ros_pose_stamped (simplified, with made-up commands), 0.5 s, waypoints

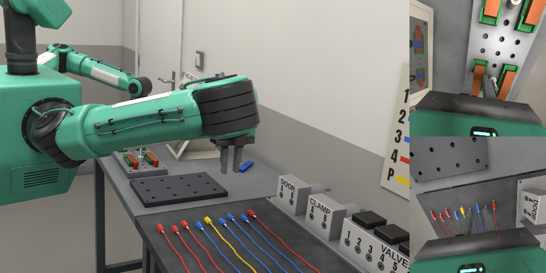R 492 -320 134, 0 0 -100, 98 -20 0, 26. L 512 240 46, 0 0 -100, -98 21 0, 21. Base. Camera -220 -1151 549, 57 77 -29, 81 -58 6
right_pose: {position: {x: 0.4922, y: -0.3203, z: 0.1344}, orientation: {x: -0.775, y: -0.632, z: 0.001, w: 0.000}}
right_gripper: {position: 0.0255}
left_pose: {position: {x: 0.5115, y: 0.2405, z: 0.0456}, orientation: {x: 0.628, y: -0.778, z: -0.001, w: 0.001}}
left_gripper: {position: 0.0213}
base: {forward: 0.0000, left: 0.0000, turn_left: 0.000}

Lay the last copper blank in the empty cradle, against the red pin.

right_pose: {position: {x: 0.4923, y: -0.3203, z: 0.1344}, orientation: {x: -0.775, y: -0.632, z: 0.001, w: 0.001}}
left_pose: {position: {x: 0.5117, y: 0.2425, z: 0.0450}, orientation: {x: 0.628, y: -0.778, z: -0.001, w: 0.002}}
left_gripper: {position: 0.0363}
base: {forward: 0.0001, left: -0.0001, turn_left: 0.000}
